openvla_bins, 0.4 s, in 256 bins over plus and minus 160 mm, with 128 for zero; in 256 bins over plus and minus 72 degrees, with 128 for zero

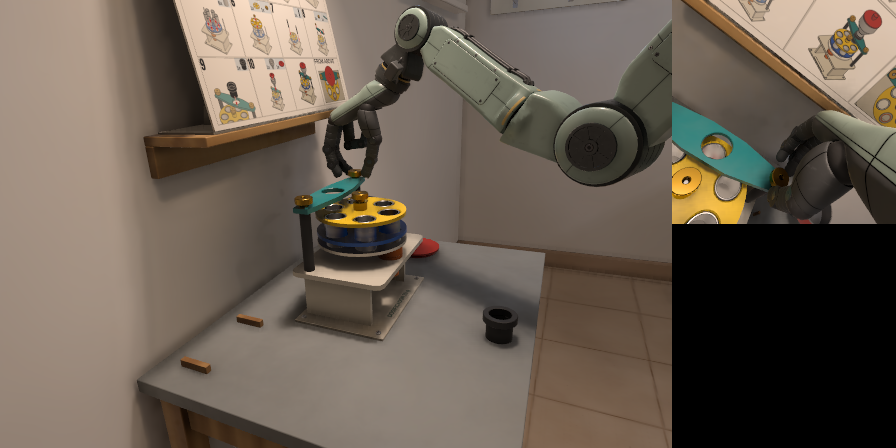R 38 -108 844, 6 95 32, -87 -11 47, 30, tips 20 34 149, 30 90 150, 9 78 150, -13 49 80. Camera 397, -6 -94 -32

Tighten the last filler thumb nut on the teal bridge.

128 128 128 128 128 128 56 128 127 128 128 117 128 128 129 128 128 128 128
